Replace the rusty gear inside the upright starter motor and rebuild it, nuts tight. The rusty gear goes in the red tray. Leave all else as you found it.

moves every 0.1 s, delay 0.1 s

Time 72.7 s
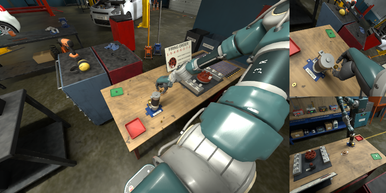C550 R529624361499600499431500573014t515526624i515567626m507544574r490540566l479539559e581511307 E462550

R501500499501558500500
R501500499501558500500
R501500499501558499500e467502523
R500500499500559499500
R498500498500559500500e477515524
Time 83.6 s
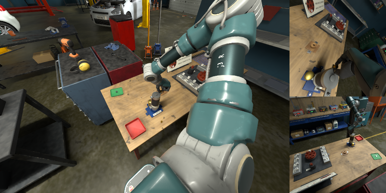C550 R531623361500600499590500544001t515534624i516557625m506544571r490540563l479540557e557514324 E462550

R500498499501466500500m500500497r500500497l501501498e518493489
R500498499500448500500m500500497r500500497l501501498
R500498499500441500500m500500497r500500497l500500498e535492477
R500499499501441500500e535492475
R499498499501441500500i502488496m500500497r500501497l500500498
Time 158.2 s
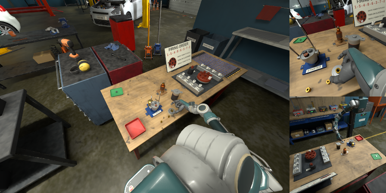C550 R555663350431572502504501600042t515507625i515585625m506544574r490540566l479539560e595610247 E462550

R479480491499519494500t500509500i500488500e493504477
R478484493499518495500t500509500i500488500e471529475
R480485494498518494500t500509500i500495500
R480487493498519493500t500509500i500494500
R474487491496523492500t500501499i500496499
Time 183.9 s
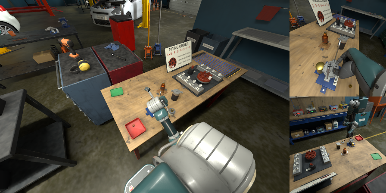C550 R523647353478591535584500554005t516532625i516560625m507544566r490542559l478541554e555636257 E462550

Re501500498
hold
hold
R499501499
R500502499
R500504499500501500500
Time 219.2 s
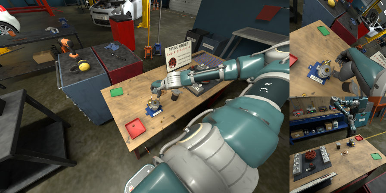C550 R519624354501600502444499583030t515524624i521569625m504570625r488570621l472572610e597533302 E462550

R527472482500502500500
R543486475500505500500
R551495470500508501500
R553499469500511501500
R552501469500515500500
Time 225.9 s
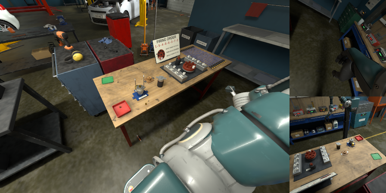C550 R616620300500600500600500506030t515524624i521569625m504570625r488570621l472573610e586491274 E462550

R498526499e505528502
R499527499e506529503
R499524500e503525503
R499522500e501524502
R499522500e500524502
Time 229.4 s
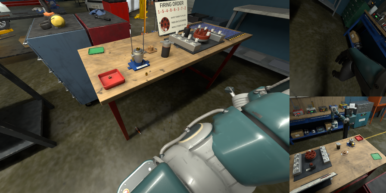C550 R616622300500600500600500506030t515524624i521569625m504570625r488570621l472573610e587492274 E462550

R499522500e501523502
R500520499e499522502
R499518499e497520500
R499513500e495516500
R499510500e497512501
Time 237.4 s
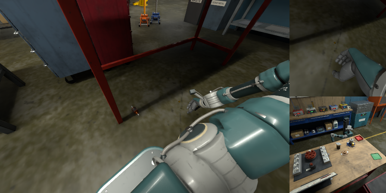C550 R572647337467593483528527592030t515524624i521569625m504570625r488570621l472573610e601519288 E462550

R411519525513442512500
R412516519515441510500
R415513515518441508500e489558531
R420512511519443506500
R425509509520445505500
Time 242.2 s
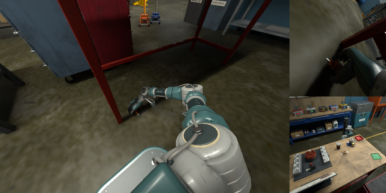C550 R479680356487598516422500437066t515506624i521588625m504587625r488588622l472590609e560592325 E462550

R499503500
hold
hold
R501500500
hold
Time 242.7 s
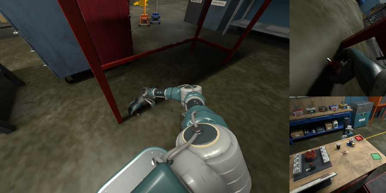C550 R478682356487598516422500437066t515506624i521588625m504587625r488588622l472590609e559593325 E462550

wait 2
Rt500504500i500496500m500497500r500497500l500498500
Rt500510500i500491500m500492500r500492500l500492500
Rt500513500i500487500m500488500r500488500l500489500
Rt500512500i500488500m500488500r500488500l500489500
Rt500502500i500497500m500496500r500493500l500494500
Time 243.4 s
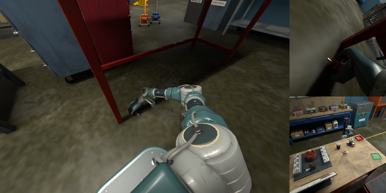C550 R478682356487598516422500437050t515514624i521579625m504580626r488581622l472582609e559593324 E462550

Rt501507499i500497499m500499499r500495500l500495500
Rt502519496i500491498m501496498
Rt503532491i500484497m501492498r500495499
Rt503531491i499483497m501492498r500494499
R500497500t502532490i499480496m500489498l500498500
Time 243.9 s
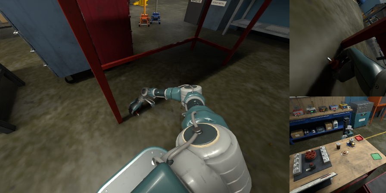C550 R478682356487598516422500437038t516522624i521575625m504575625r488574622l472574609e559593324 E462550

R500495500i499479495m500488497l500496500
R500492500t501532489l500497500
R499490500r501494499
R499487500
R499486500
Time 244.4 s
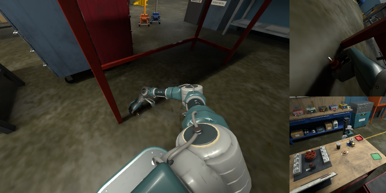C550 R479681356487598516422500437037t516522624i521574625m504574625r488572622l472571609e560592325 E462550

R500483500
R500484499
R500488500
hold
Rt499533488i500481495m500490497
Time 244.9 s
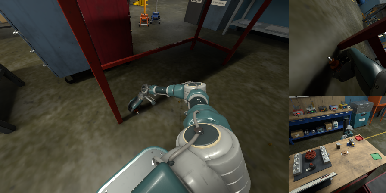C550 R479675355487598516423500437037t517522624i521574625m504574625r488572622l472571609e563589325 E462550

hold
hold
Rt499532489m501490497r500495499
hold
hold
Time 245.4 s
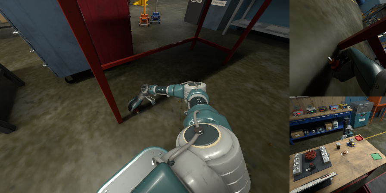C550 R479674356487598516422500437037t516522624i521574625m504574625r488572622l472571609e562589325 E462550

Rt499531490i499482496
hold
Rt499529491m500491498
Ri500483496
Rt498528491
Rt498527491
Rt498526492i500484496m500492497r501496499
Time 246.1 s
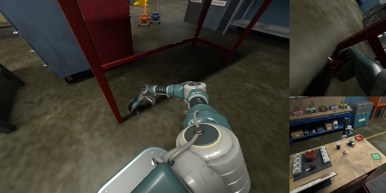C550 R479675356487598516422500437037t516521624i521574625m504574626r488572622l472571609e562589325 E462550

Ri499485496
Rt499528491i499484496m500491497
Rt500531490i499483496r500495499
Rt500533488i500482495m501490497
hold
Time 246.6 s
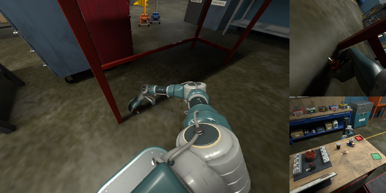C550 R479675356487598516422500437037t515521624i521573625m504574625r488572622l472571609e562589325 E462550

hold
Rm500490497
hold
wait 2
R500489499t501533488
R499479499
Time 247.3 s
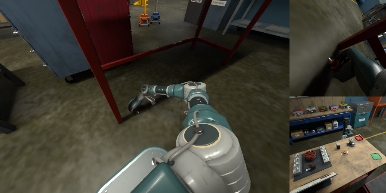C550 R479674355487598516422500437037t515521624i522573625m504574625r488572622l472571609e562589325 E462550

R499473500499501499500
R499475500498503498500
R500474500495507496500
R500471499493511495500
R501468499490513494500
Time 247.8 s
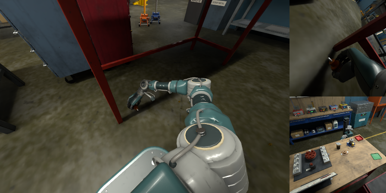C550 R479661355493599511417500444037t515521624i522573625m504574625r488572622l472571609e566582327 E462550

R503468498489515494500
R505467498488515495500
R507467497488515495500
R509468497488515495500
R510469497488515496500
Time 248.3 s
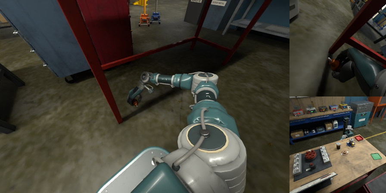C550 R481648354502600493407499464037t515521624i522573625m504574625r488572622l472571609e569576327 E462550

R513471496488515497500
R514471496487515497500t502533489i499481495
R516473495487515498500
R517473495487515499500
R519475495487515499500
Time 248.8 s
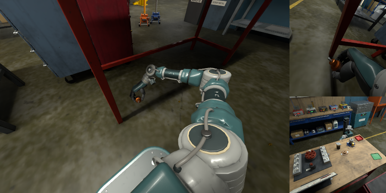C550 R489635351502596470400499490037t515521624i521573625m504574625r488572622l472571609e576570325 E462550

R519476495487515500500t502532490i499482496
R520477494487515501500
R522477494488516501500
R523478494488515502500t502530491i499483496m500491498
R523480494488515502500t502529491i500484496
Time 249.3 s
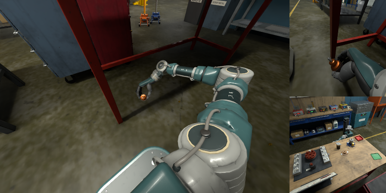C550 R498624347491586451401500517037t515521624i521573625m504574625r488572622l472571609e587563318 E462550

R524481493487515503500t502528492m500492498
R525481493488515504500t502527492i500485496
R526482493488515505500t502526493
R526483493488515506500i499486497
R526484492489515506500t502529491i499484496
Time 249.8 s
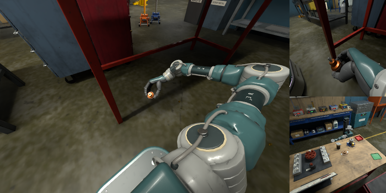C550 R510615344471573438409500542038t514521624i521573625m503574626r488572622l472571609e597554308 E462550

R527484492489515506500t502531490m501491497
R528485491489516507500t503532490i500483496
R528486491490515508500t503533489i500482495r501495499
R529487490491515509500t503534488m500490497
R529487490491515509500
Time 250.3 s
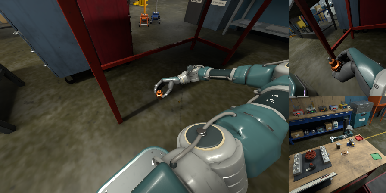C550 R523608339446556437424500565037t514521624i521573625m504574626r488572622l472571609e605543295 E462550

R529488490491515510500e511489472
R528488490492515510500
R525491491493513509500
R520493493495510507500t503533489
R511496495497505504500
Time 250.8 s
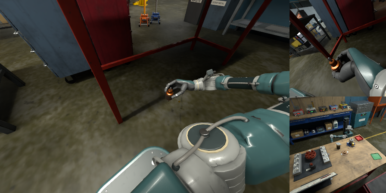C550 R535602335424537446442500582037t514521624i521573625m503574626r488572622l472571609e610537282 E462550

Rt503531490i500483496m501491497
hold
Rt503530491i500484496
Rt503529491
Rm501492497
R500498500
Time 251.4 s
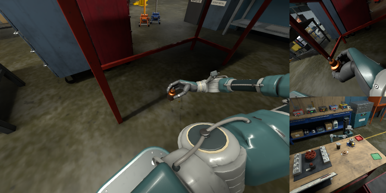C550 R537602334422534448444500583037t514521624i521573625m503574625r488572622l472571609e611536279 E462550

R500497500
R500494500t503531490i499483496m500491498e500497500
R500490500t504532490i499482496e500492500
R500486500t504533489e500488501
R500483500t504532489e500485501
R500480500t503530490i500483495m501491497r500495499e500482500
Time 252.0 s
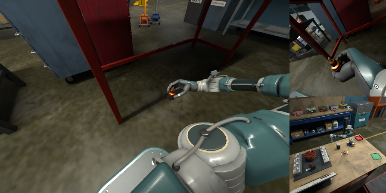C550 R537601334422534448444500583037t515521624i520573625m503574626r488572622l472571609e611536279 E462550

R500477499t503529491i500484496e500481499
R500475499t503528492m501492498e500480498
R500477500e500481499
R500481500t503529491e500483501
R500482500e500483501
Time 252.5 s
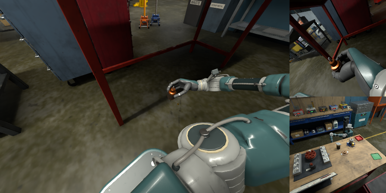C550 R537600334422534448444500583037t515521624i520573625m503574626r488572622l472571609e611535278 E462550

R500481500e500483501
R500479500t504531490i500483496m501491497e500482500
R500480499t504532489i500482495e500482500
R500482499e500483501
R500482500t503533489e500483501
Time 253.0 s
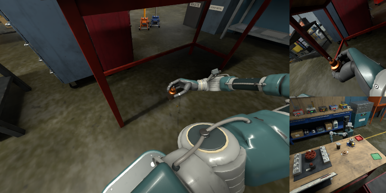C550 R537599334422534448444500583037t515521624i521573625m503574625r488572622l472571609e611535278 E462550

R500480500e500483501
R500479500e500482500
R500480499e500482501
R500480500e500482501
R499481500e500482502
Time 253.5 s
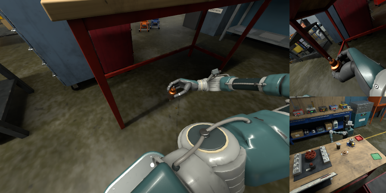C550 R537600334422534448444500583037t515521624i521573625m503574625r488572622l472571609e611535278 E462550

R499478500e500481501
R500479499e500480501
R500478499e500480501
R500479500e500480501
R500477500e500480501
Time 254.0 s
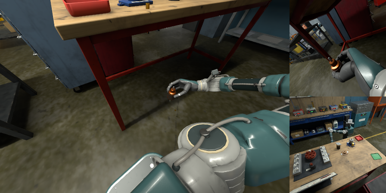C550 R537600334422534448444500583037t515521624i521573625m503574625r488572622l472571609e611535278 E462550

R500477500e500479501
R500475499e500478500
R499477499e500479501
R499476499e500478501
R500477500e500478502
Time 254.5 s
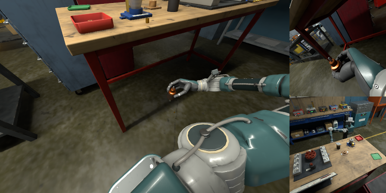C550 R537600334422534448444500583037t515521624i521573625m503574625r488572622l472571609e611535278 E462550

R500475500e500477501
R500475500e500477501
R499473499e500476500
R500475499e500477501
R500476499e500477501
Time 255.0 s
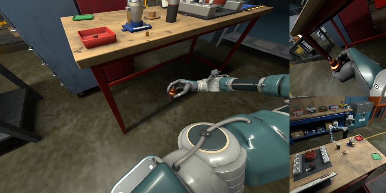C550 R537600334422534448444500583037t515521624i521573625m503574625r488572622l472571609e611535278 E462550

R500475500e500477501
R500474500e500476501
R500473500e500476501
R500474499e500476501
R499474499e500476501
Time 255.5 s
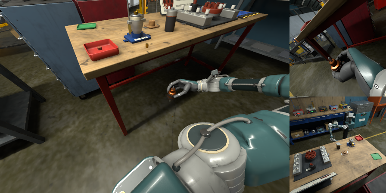C550 R537600334422534448444500583037t515521624i521573625m503574625r488572622l472571609e610535278 E462550

R499474499e500476501
R499474500e500476501
R500474500e500476501
R500474500e500476501
R500475499e500476502
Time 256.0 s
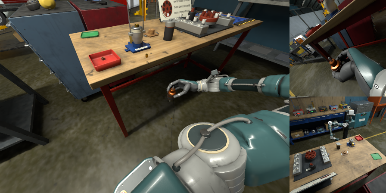C550 R537600334422534448444500583037t515521624i521573625m503574625r488572622l472571609e610536278 E462550

R500478499e499478503
R500482499e499481503
R499485500e500485503
R499488499e500490502
R499492499e500494501
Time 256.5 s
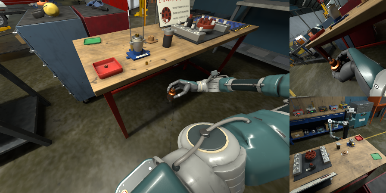C550 R537602334422534448444500583037t515521624i521573625m503574625r488572622l472571609e610536279 E462550

R500496499
hold
hold
hold
R499497499
R499495499e500497501
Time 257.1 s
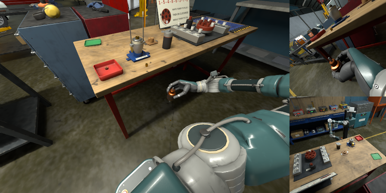C550 R537602334422534448444500583037t515521624i521573625m503574625r488572622l472571609e610536279 E462550

R500492499e500494501
R500488500e500490501
R500485500e500487501
R499481500e500483501
R499478499e500480501
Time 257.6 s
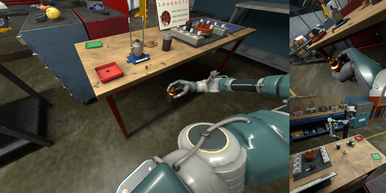C550 R537602334422534448444500583037t515521624i521573625m503574625r488572622l472571609e610537279 E462550

R499475499e500478501
R500472499e500475500
R500469499e500474499
R500469499e500474499
R500472499e500475500
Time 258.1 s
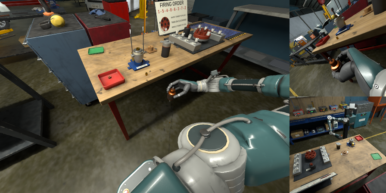C550 R537600334422534448444500583037t515521624i521573625m503574625r488572622l472571609e610537278 E462550

R500474500e500476501
R500475500e500476501
R499475499e500477501
R499475499e500477501
R499474499e500476501
